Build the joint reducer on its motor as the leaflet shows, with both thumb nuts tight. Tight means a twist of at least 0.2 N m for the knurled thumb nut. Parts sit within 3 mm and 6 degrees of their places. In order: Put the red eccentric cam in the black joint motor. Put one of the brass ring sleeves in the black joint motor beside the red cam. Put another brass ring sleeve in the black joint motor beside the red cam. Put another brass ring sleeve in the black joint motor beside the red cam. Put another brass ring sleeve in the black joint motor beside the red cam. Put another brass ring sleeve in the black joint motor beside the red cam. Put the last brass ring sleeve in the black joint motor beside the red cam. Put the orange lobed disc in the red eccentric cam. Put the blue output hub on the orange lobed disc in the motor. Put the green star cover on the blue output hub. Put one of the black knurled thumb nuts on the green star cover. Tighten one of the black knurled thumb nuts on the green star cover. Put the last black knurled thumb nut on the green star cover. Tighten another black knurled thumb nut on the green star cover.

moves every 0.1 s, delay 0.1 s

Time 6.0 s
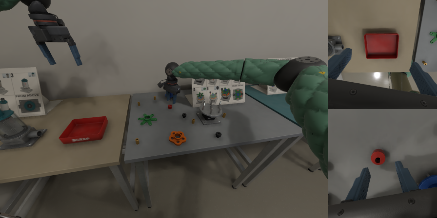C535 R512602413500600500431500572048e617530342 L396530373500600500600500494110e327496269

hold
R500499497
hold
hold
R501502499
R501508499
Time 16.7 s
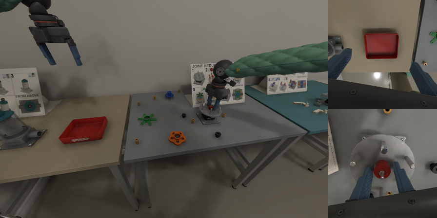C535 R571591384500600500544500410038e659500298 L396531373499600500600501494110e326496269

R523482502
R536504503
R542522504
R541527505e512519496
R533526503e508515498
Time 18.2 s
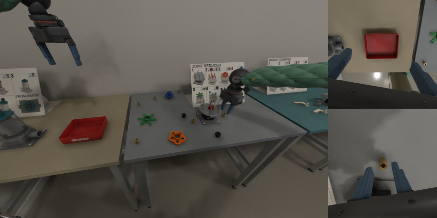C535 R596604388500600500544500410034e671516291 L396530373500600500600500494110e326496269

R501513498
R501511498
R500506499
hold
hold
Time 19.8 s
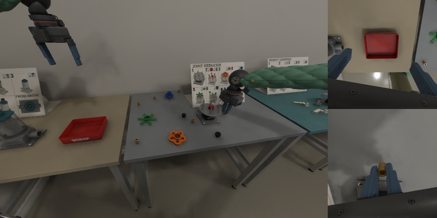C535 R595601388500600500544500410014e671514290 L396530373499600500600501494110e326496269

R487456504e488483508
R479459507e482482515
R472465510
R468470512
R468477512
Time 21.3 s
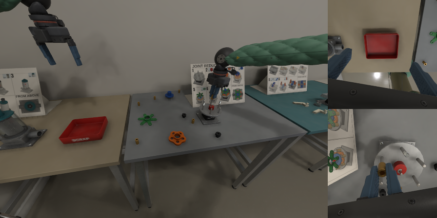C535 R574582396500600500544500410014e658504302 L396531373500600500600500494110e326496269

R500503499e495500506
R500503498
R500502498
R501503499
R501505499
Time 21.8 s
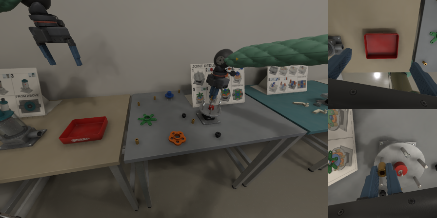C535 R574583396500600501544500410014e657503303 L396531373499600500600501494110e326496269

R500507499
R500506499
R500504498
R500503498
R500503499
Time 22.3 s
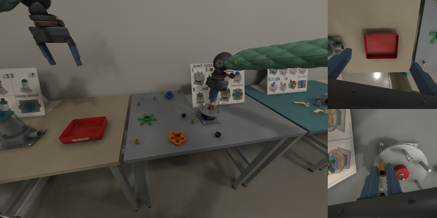C535 R574587396500600500544500410014e657505303 L396531373499600500600501494110e326496269

R500504499
R500504499
R500504499
R500504498
R500503498
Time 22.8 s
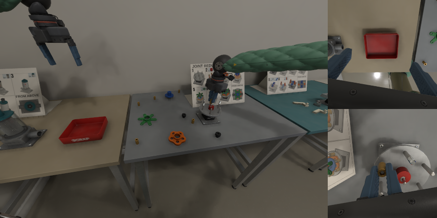C535 R574590396500600500544500410014e657506304 L396531373499600500600501494110e326496269

R500504499
R500504499
R500503498
R500502498
R500502499
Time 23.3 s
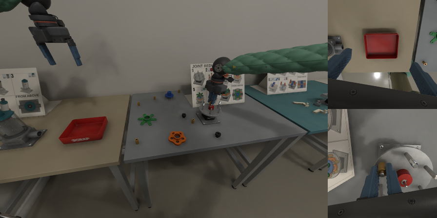C535 R574592396500600500544500410014e657507305 L396531373499600500600501494110e326496269

hold
hold
hold
R501499499
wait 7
R501499499500500500510
hold
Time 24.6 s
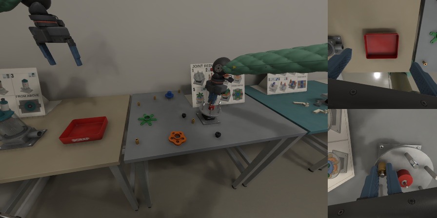C535 R574592396500600500544500410014e657507305 L396531373499600500600501494110e326496269

hold
hold
R501497498
R500492498
R498485498500499500510
R494474495500497500500
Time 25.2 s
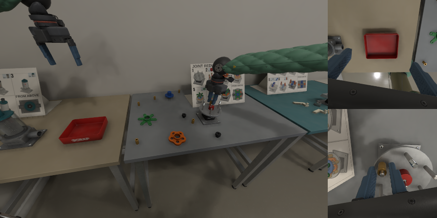C535 R574590396500600500544500410034e657506304 L396531373499600500600501494110e326496269

R487470489500496500500
R475484480500495500500
R466507472500495500500e489497510
R462518470500495500500e487499514
R463520471500496500500e487502516
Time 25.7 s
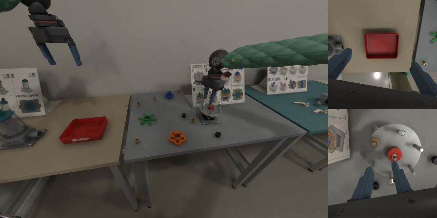C535 R561585386501600500552500414034e654502306 L396530373500600500600500494110e326496269

R465523472500496501500e486505518
R469525475500496501500
R479526481500496500500
R488525488500497500500
R495518494500498501500
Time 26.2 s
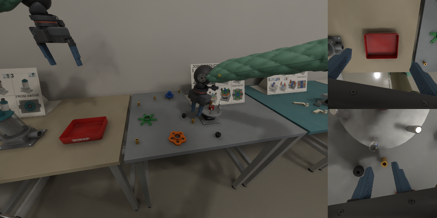C535 R545599374501600500558500419034e648505313 L396531373499600500600501494110e326496269

R499511498
R501504499
hold
hold
R500502499
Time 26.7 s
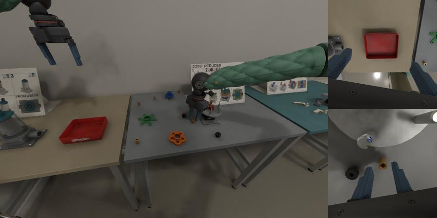C535 R544604373500600500559500419034e648507314 L396531373499600500600501494110e326496269

R501506499
R501511498
R501512498
R501510499
R501505499e495503506
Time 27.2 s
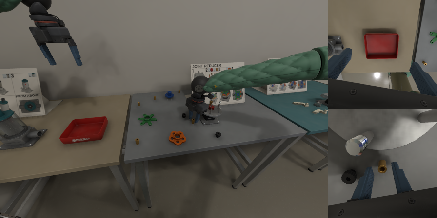C535 R544609373500600500559500419034e648509315 L396531373499600500600501494110e326496269

R501502499
hold
hold
R501498499500499500466
hold
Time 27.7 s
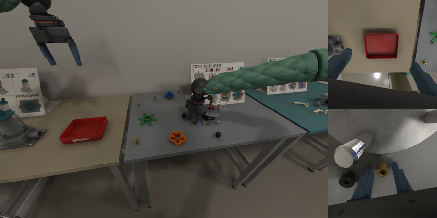C535 R544610373500600500559500419034e648509316 L396531373499600500600501494110e326496269

hold
hold
hold
hold
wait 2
R501493499
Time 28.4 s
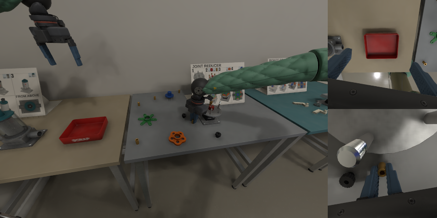C535 R544610373500600500560500420015e648509316 L396531373499600500600501494110e326496269

R501485498
R501473498
R501462499
R503454502e497483492
R507452506
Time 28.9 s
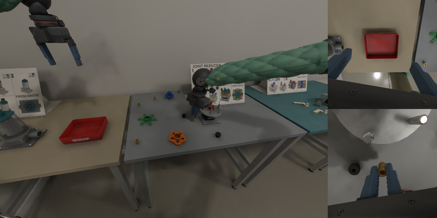C535 R545594373500600500560500420015e649502311 L396531373499600500600501494110e326496269

R514456515
R522464524
R528478531
R530489533
R526498527e498507506
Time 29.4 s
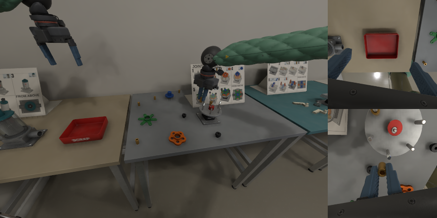C535 R556578387500600500560500420015e652501307 L396531373499600500600501494110e326496269

R519503520
R510506510
R505507503
R502504500
R501501499
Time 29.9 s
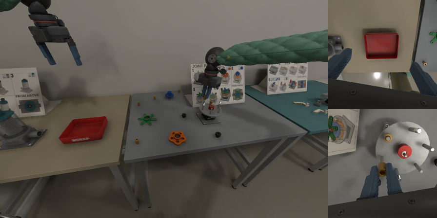C535 R562581393500600500560500420015e652502307 L396530373500600500600500494110e326496269

hold
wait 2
R500500499
R501502499
R501504499
R501504498
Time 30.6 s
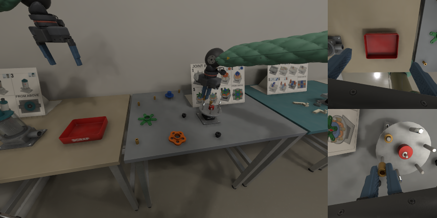C535 R562582394500600500560500420015e652503308 L396530373500600500600501494110e326496269

R501504498
R500504499
R500503499
R501503498
R501504498
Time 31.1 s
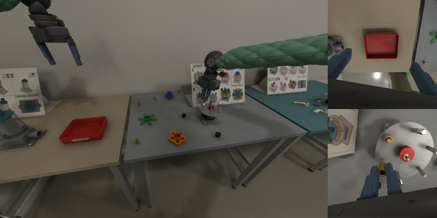C535 R562585393500600500560500420015e652504308 L396530373499600500600501494110e326496269

R500504499
R500504499
R500504499
R501504499
R501503498
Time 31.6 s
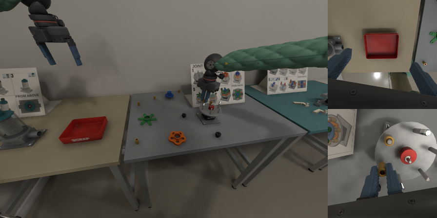C535 R562588394500600500560500420015e652506309 L396530373499600500600501494110e326496269

R500503498
R500503499
R500504499
R501504499
R501503498
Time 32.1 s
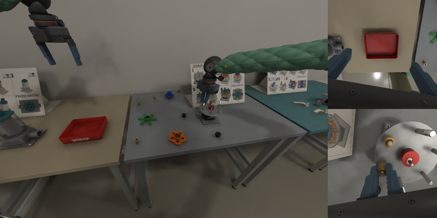C535 R562591394500600500560500420015e653507310 L396530373499600500600501494110e326496269

R501502498
hold
R500500499
hold
hold
R501499499
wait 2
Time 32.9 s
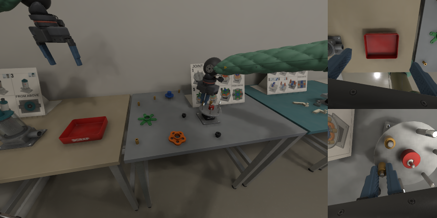C535 R562592394500600500560500420015e653507310 L396530373499600500600501494110e326496269

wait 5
R501499499500500500510
R501499499500500500509
hold
hold
R500497498
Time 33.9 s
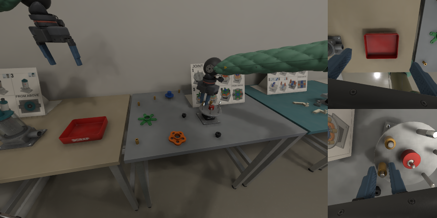C535 R562592394500600500560500420024e653507310 L396530373499600500600501494110e326496269

R500493498
R500487499
R498480501
R492477504500501500510
R479483512
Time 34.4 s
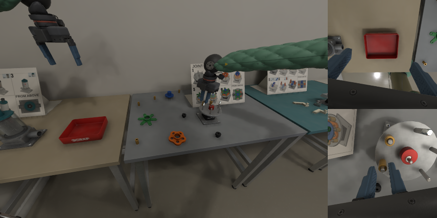C535 R561586394500600500559500420024e651504310 L396530373499600500600501494110e326496269

R467492520
R459501525e459500535
R458506526
R459508525
R458508525
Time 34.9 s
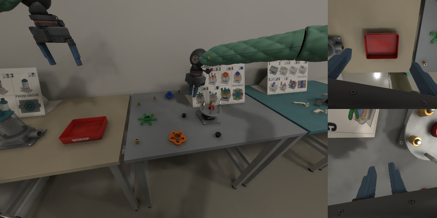C535 R541585406500600499559499419024e631504325 L396531373500600500600500494110e327496269

R459508524
R459508524
R458508525
R458508525
R458509526e447516526
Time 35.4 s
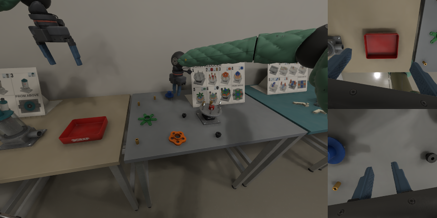C535 R517590421500600499559499419034e608510340 L396530373499600500600501494110e327496269

R459508526
R458508525
R459508524
R461508524
R464508523
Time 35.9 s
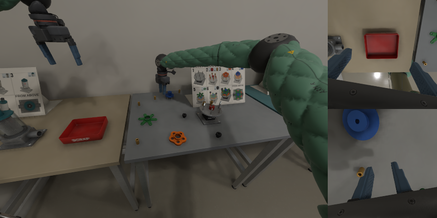C535 R491596436500600499559499419034e581518349 L397530372499600500600501494110e327496268

R473512517
R482515510
R493512504
R499508501
hold
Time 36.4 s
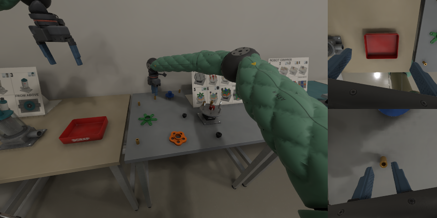C535 R482603442500600500559500419034e570525352 L397530372499600500600501494110e328495268

R500500499
hold
hold
R502502498
R503505497
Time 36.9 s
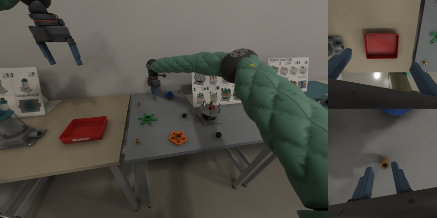C535 R482604442500600500559500419034e570526352 L397531372500600500600500494110e327496268

R503509496
R502512496
R501510497
R501506498
hold
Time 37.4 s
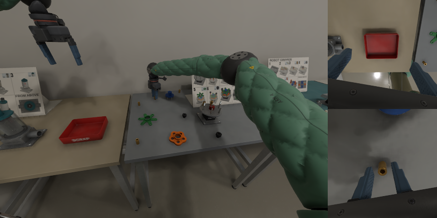C535 R483610441500600500559500419034e571528352 L397530372499600500600501494110e327496268

hold
R501498499500500500466
R501498499
hold
hold
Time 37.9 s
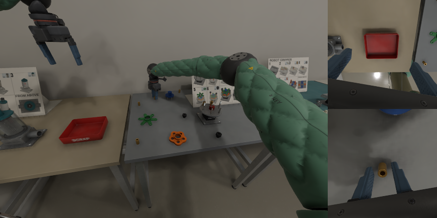C535 R483610441500600500559500419021e571529352 L397530372499600500600501494110e327496268

hold
hold
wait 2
R501491498
R501483498
R504470497
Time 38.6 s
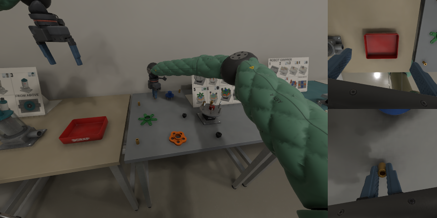C535 R483607441500600500559500419015e571527352 L397530372499600500600501494110e327496268

R509461494
R522462487
R535468480
R544479476e540483488
R547488474
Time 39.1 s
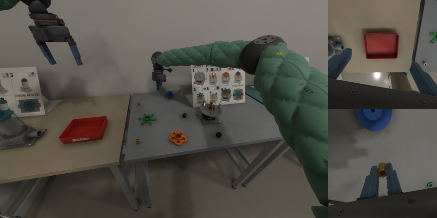C535 R496590433500600501559500419015e588514346 L397530372499600500600501494110e327495268

R548491472
R547491472
R548491473
R548491473
R548491473
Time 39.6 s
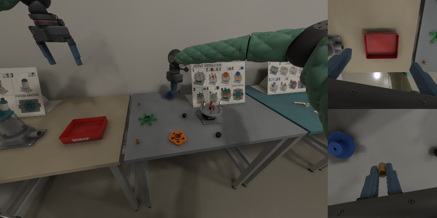C535 R522586419500600500559500419015e615507335 L396530373500600500600500494110e327496268

R549491472
R547491472e537496477
R547491473e536496475
R547491473e536499474
R549491472e536501472
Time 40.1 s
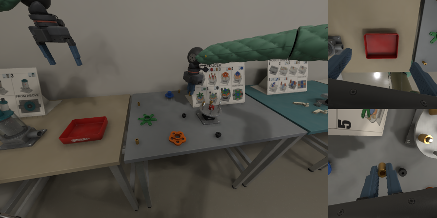C535 R551581404500600500559500419015e639503319 L396531373500600500600500494110e326496269

R548492473e535502471
R548491472e534504470
R545491473e531504470
R544491475e529505470
R537494479e523506476
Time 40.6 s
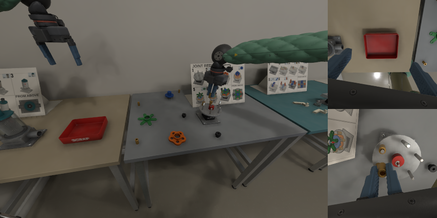C535 R573577391500600500559500419015e660504300 L396530373500600500600500494110e326496269

R530497483e518506481
R518501489
R509504494
R504503497
hold
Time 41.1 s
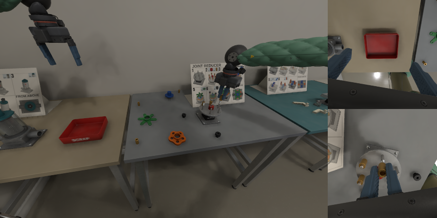C535 R582578386500600500559500419015e666506293 L396531373500600500600500494110e326496269

R501499499
hold
hold
R500500499
R500503499
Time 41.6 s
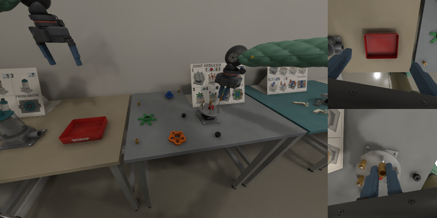C535 R582579387500600500559500419015e666506293 L396530373499600500600501494110e326496269

R500504498
R501504498
R501504499
R501504499
R500504499
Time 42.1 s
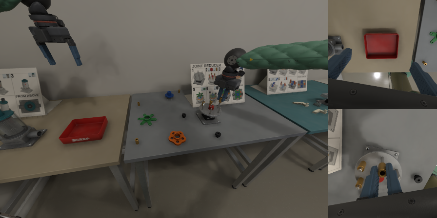C535 R582582387500600500559500419015e666507294 L396530373499600500600501494110e326496269

R500504498
R501504498
R501505499
R501505499
R501504499
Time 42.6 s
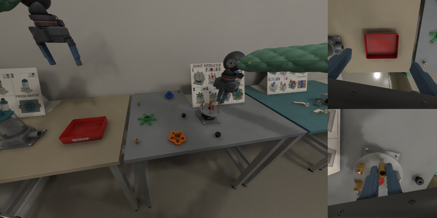C535 R582585386500600500559500419015e666509294 L396530373499600500600501494110e326496269

R501504499
R501504499
R500504499
R500504499
R501504499
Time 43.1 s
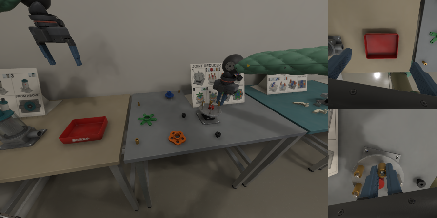C535 R582588387500600500559499419015e666510295 L396530373499600500600501494110e326496269

R501504499
R501504499
R500504499
R500504499
R501504499
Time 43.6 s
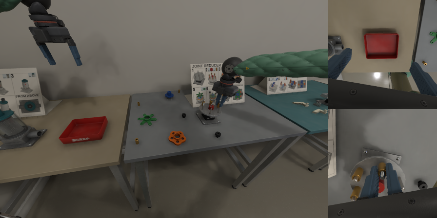C535 R582591387500600500559500419015e667511296 L396530373499600500600501494110e326496269

R501504499
R500503499
Re496499505
hold
hold
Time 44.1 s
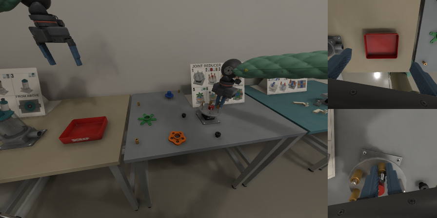C535 R582592387500600500559500419015e666511296 L396530373499600500600501494110e326496269

R501499499
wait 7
R501499499500500500510
R501499499500500500509
hold
hold
hold
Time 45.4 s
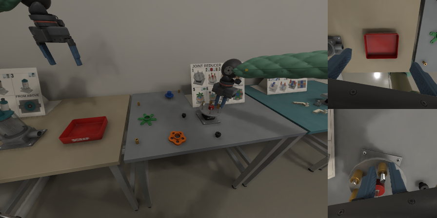C535 R582592387500600500559499419024e666511296 L396530373499600500600501494110e326496269

R500495498
R500489498
R499478499
R497466500501500500510
R485465503
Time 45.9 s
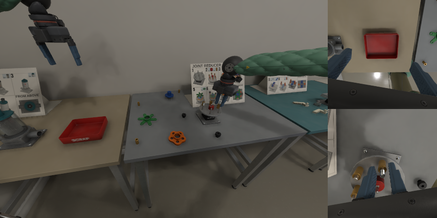C535 R582586387500600500559500419024e666508294 L396530373499600500600501494110e326496269

R468473507e475484522
R455487511e468487532
R451499513e465494537
R450508512e464498538
R450509512500500501500e463500537
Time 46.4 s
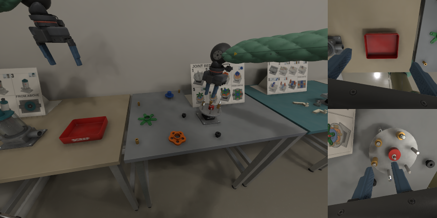C535 R558578393501600500559500419034e650501309 L396531373500600500600500494110e326496269

R452508511e462501535
R452508511
R451507511
R450508511
R450508512
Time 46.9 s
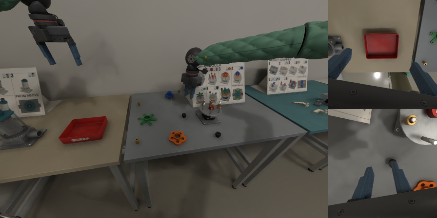C535 R533583399500600500559499419034e630501325 L396530373499600500600501494110e326496269

R450508512
R451508512e453508528
R450508512e451508526
R451508511
R451508511
